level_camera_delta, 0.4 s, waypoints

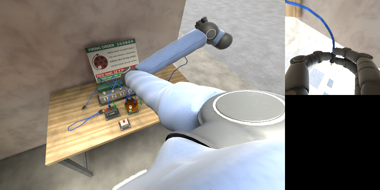R 370 360 850, -7 21 97, -45 -88 16, 4, tips 0 -14 157, 15 10 160, -15 16 160. Base. Head -38 50. Camera 899, 0 77 64, 100 0 0

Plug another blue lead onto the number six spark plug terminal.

R500500500500500500496t500514491i500488492m500485492 B500500500
